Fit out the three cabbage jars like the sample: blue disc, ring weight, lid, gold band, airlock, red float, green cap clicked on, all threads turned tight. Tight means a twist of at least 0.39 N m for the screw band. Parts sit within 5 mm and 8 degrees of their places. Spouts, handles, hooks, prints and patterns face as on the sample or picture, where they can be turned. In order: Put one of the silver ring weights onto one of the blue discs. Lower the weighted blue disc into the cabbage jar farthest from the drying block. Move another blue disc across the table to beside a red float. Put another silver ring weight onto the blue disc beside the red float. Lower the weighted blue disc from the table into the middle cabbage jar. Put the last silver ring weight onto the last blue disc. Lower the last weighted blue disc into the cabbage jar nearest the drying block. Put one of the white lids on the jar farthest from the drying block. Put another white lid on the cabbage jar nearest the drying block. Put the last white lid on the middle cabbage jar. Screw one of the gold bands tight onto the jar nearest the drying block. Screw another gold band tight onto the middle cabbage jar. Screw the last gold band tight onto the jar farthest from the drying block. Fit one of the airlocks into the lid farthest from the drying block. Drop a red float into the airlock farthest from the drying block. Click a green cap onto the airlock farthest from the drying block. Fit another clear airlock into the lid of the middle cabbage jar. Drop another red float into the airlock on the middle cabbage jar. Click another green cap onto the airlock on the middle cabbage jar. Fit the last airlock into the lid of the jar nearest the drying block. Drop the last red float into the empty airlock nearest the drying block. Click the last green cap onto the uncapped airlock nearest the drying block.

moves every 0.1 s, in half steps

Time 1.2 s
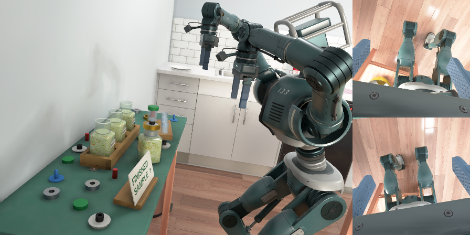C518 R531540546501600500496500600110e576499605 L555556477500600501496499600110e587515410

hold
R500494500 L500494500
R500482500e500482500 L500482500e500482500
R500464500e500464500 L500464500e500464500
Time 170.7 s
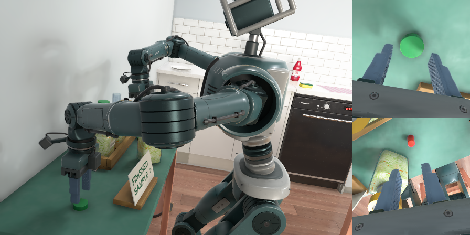C518 R479590506519598493536500593030e498525578 L450613409500600500513500599052e501537359

R516598499
R506588498498502498500
R502564500
R500540500500500500500
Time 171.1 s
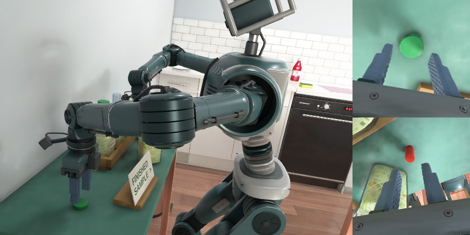C518 R481607506520598492537500593030e497535579 L450613409500600500512500599052e501537359

R500518500
hold
hold
hold
R500508500e500496500
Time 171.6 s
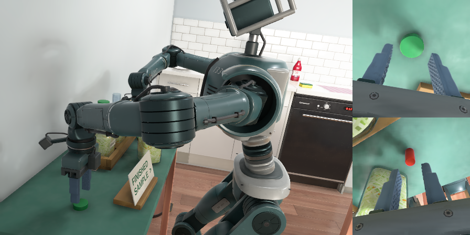C518 R481608506520598492537500593030e497536578 L450613409500600500512500599052e501537359

R500520500
R500530500
R500534500
R500528500
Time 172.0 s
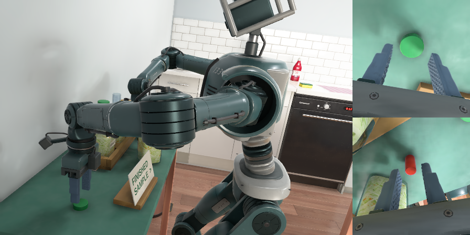C518 R481614506520598492537500593030e496538578 L450613409500600500513500599052e501537359

R500516500
hold
hold
R500500500500500500482
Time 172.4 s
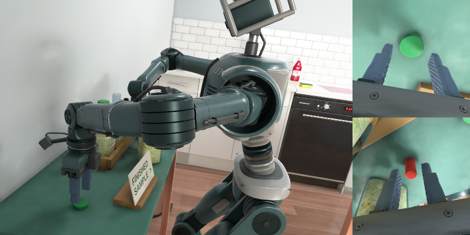C518 R481615505520598492537500593030e496539577 L450613409500600500512500599052e501537359

hold
hold
hold
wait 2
R500488500500500500495
